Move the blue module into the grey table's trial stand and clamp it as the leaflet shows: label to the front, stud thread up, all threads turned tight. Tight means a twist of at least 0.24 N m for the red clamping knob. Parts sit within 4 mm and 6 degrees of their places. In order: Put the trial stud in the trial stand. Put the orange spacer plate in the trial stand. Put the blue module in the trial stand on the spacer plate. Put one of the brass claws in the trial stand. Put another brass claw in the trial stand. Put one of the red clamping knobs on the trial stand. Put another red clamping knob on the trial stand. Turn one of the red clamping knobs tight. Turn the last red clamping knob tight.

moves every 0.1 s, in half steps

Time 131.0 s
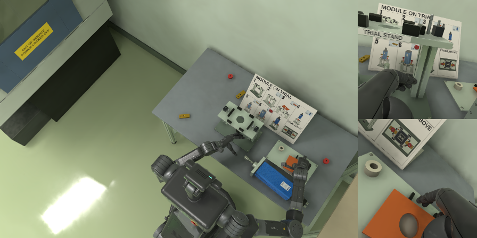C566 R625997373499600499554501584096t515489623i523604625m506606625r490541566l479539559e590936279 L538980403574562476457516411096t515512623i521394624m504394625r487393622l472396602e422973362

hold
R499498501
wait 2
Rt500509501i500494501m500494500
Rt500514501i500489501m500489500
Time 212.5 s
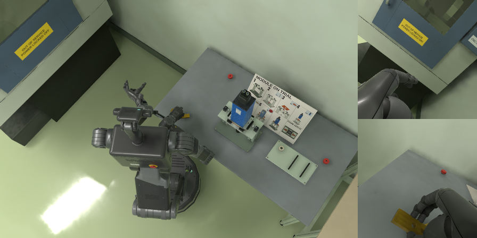C566 R439986465494596527564483575021t515529624i524565625m506565624r490543556l478542551e485970387 L381933496513525596599502487096t515512623i523394624m506393625r490460566l478461559e348971416

hold
hold
B497495497
B490486492
R501498499501500501500 B483476487
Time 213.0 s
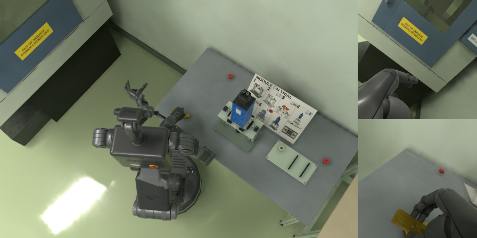C566 R442986463495596526565483574021t515529624i524565625m506565624r490543556l478542551e487970385 L384934495514525596599501485096t515512623i523394624m506393625r490460566l478461559e351971414

B476466482
R507496493 B470458477
B465452473
B462447470
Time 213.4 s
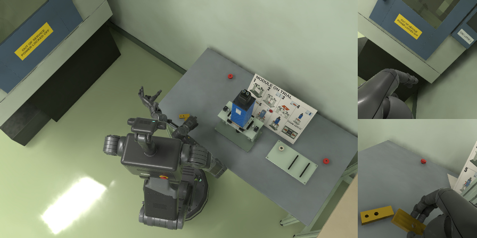C566 R465986445496596528570483570021t515529624i524565625m506565624r490543556l478542551e502970366 L409933481520525595598502479096t515512623i523394624m506393625r490460566l478461559e368971405

B460445469
B459444469
B460445470
B463449471
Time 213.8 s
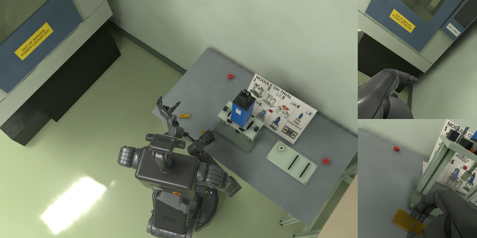C566 R491986421498596528575483563021t515529624i524565625m506565624r490543556l478542551e521970340 L438933461528525593595502470096t515512623i523394624m506393625r490460566l478461559e390971389

B466453473
B471461478
B477469483
B485479488
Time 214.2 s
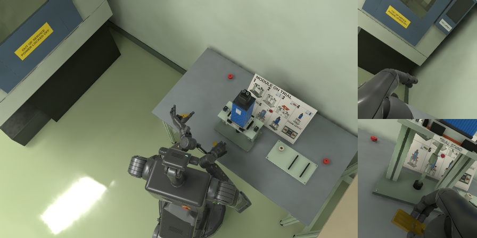C566 R507986402500596528579483559021t515529624i524565625m506565624r490543556l478542551e533970318 L457933446534524591594502465096t515512623i523394624m506393625r490460566l478461559e405971376

B492488493
hold
hold
hold
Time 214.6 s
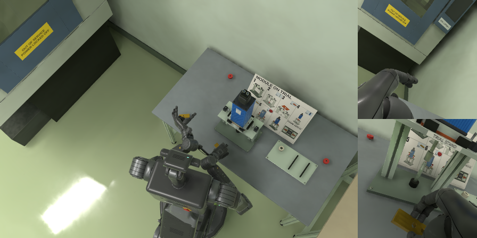C566 R508986401500596528579483558021t515529624i524565625m506565624r490543556l478542551e535970315 L459933445535525591593501464096t515512623i523394624m506393625r490460566l478461559e408971374

hold
hold
hold
hold
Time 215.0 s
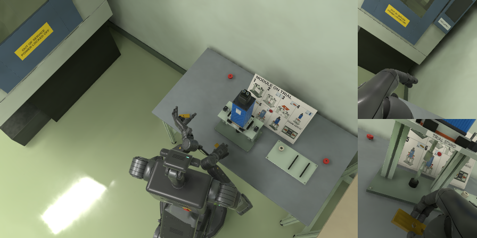C566 R508986401500596528580483558021t515529624i524565625m506565624r490543556l478542551e535970314 L459933445535525591593502464096t515512623i523394624m506393625r490460566l478461559e408971374

hold
L497506506497504503500t500497501i500503501m500503500
L496514507494508508500t500492501i500509501m500509500
L493528513490514515500t500489501i500511501m500512500
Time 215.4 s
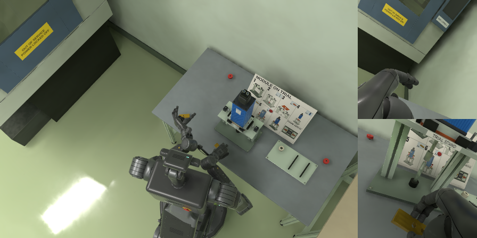C566 R508986401500596528580483558021t515529624i524565625m506565624r490543556l478542551e535970314 L459935445537528589592504461092t515507624i523401626m506399625r490460566l478461559e407971374

L491538517486518520500t500488501i500512500m500512500
L490544521481522524500t500488500i500510500m500512500
Rt501519494m500490496 L488548522478526527500t500496500i500501500m500502500
L488550522480526528500t500483500i500507500m500508499r500500498l500500498e440490516
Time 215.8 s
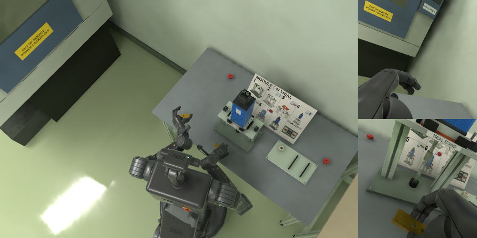C566 R508986401500596528579483558021t515529624i524565625m506565624r490543556l478542551e535970314 L457944449544545578583512446071t515495625i523410626m506410625r490460566l478461559e398971375

L488550522480526528500t500497500i500503500m500503500r500500501l501500500e442486520
L490550524480526528500t500498500m500504500r500500501e446484522
L490548524478526527500t500495499i500503500m500504500r500500501l500500501e452484522
L490550524478526527500t500502500i500501500m500501500e454482522
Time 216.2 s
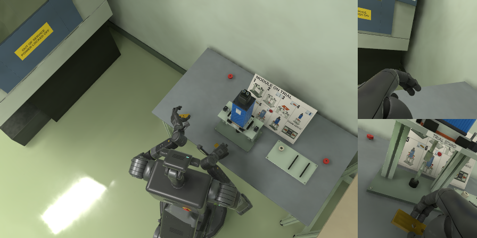C566 R508986401500596528579483558021t514529624i524565625m506565624r490543556l478542551e535970314 L455955453546562563570518431057t515488624i523415626m506416625r490460566l479461559e387968379

L491550522478526527500e457480525
L491550522480526528500
L493548524480526528500
L493550524480526528500
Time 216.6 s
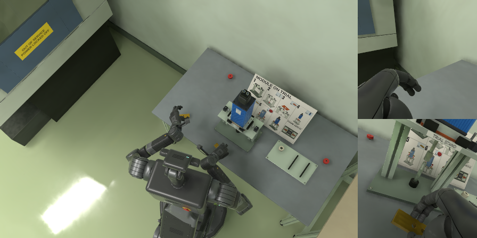C566 R508986401500596528579483558021t514529624i524565625m506565624r490543556l478542551e535970314 L453965456542578546553520418061t515491625i523415626m506415625r490460566l478461559e380964383

L493550524478526527500
L493550524478526527500
L493550524481526527500e481474535
L494550523481526527500e487474535
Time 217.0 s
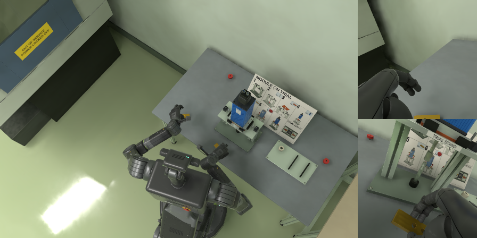C566 R508986401500596528579483558021t514529624i524565625m506565624r490543556l478542551e535970314 L452976460534590528535516408061t515492625i523415626m506415625r490460566l478461559e376960389

L494550523481526527500e491476534
L494550523478524527500e499478534
L494552523480524528500
L495548521481524527500
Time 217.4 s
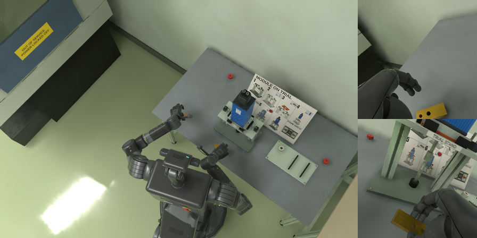C566 R508986401500596528579483558021t514529624i524565625m506565624r490543556l478542551e535970314 L450986464519597511517508402061t515492625i523415626m506415625r490460566l478461559e375955396

L497546520483524522500
Rt503520494i498490497 L498534516486518517500
L498524510490512513500
L500510506
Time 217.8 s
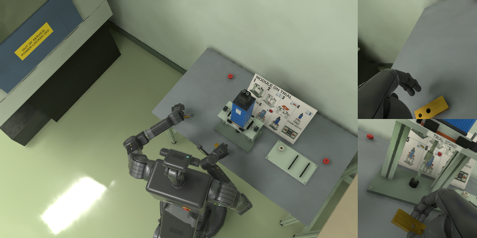C566 R508986401500596528579483558021t515529624i523565625m506565624r490543556l478542551e535970314 L449993466509600500505500400061t515492625i523415626m506415625r490460566l478461559e378953400

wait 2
L500498500500500500500
hold
L500502500t500496500i500505500m500505500
L501508499t500490500i500510500m500511500
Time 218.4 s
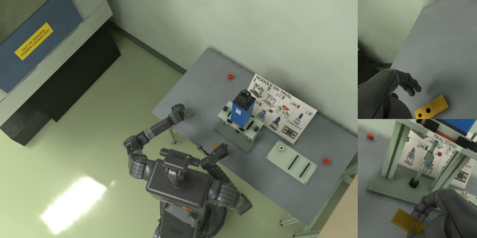C566 R508986401500596528579483558021t515529624i523565625m506564624r490543556l478542551e535970314 L449994467509600500505500400057t515490625i523418626m506417625r490460566l478461559e378953401

L503518497t500489500i500511500m500512500
L503528494501500501500t500490500i500512500m501512500
L503530494t500490500i500513500m501512500
L501526496t500490500i500513500m500512500
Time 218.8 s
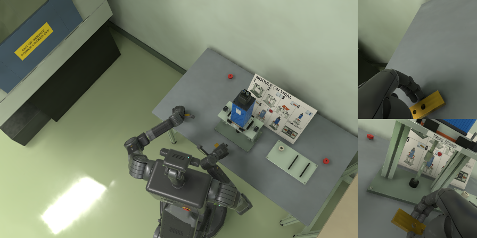C566 R508986401500596528579483558021t515529624i523565625m506564624r490543556l478542551e535970314 L449999466508600501505500400029t515477625i523433626m507433625r490460566l478461559e379954399

L503516497t500489500i500507500m500505500
Lt500499499i500502499m500500499
L501506499t501491497i499504498m500502498r500500498l501500499
Lt502484494i499509496m499507496r500500497l501500497
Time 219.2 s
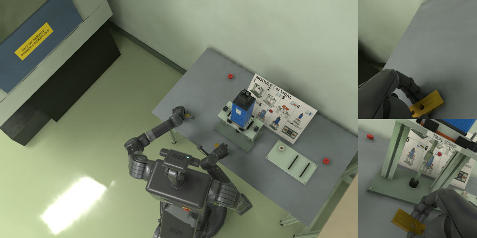C566 R508986401500596528579483558021t515529624i523565625m506564624r490543556l478542551e535970314 L449999466508600501505501400023t515474624i523436625m506436624r490460565l479461559e379955399

Lt502479493i499511496m499509496
Lm499508497r500500497
L500502500t502479494i498511497m500509498r500500497l500500498
Ll500500498
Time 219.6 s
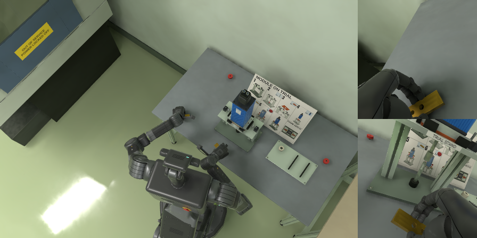C566 R508986401500596528579483558021t515529624i523565625m506564624r490543556l478542551e535970314 L449999466508600501505500400021t515473624i524437625m506437624r490460561l479461556e379955399

Lm500509497r500500497l500499498
Lr500500497l501499498
Rt501520494
Lr499499498l500499498
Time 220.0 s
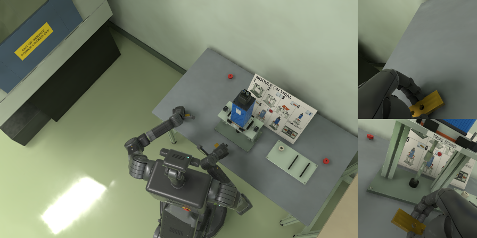C566 R508986401500596528579483558021t515529624i523565625m506564624r490543556l478542551e535970314 L449999466508600501505501400021t515473624i523437625m506437624r491460558l479460553e379955399

hold
hold
Re531488523 Lr500499499l500499498
Re560476548
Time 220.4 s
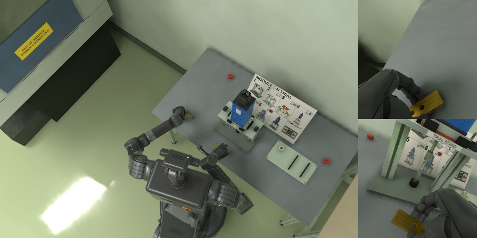C566 R508986401500596528579483558021t515529624i523565625m506565624r490543556l478542551e536970315 L449999466508600501505501400021t515473624i523437625m506437624r490459557l478458551e379955399

R501498501e577464565 L500502500500500500500
Re571460568 Lr500499499
Re564456569
Re558454569
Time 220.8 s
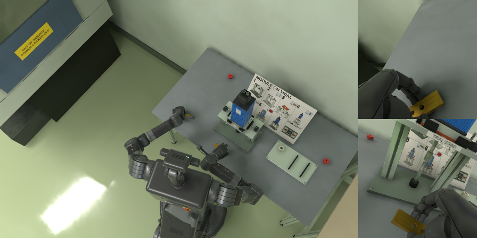C566 R508986401500596528580482558021t514529624i523565625m506565624r490543556l478542551e550962328 L449999466508600501505501400021t515473624i523437625m506437624r490458556l478458551e379955398

Re553450569
Re544448569
Re538446569
Re533444568
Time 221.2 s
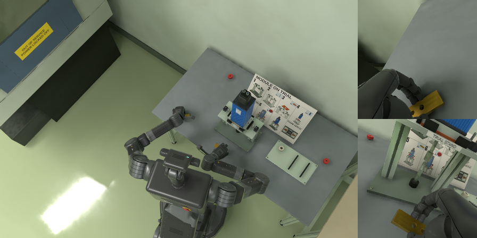C566 R508986401500596529580483558021t514529624i523565625m506565624r490543556l478542551e559953341 L449999466508600501505501400021t515473624i523437625m506437624r490458556l478458551e379955398

Re527442568
Re522438568
Re514438567
Re509436567
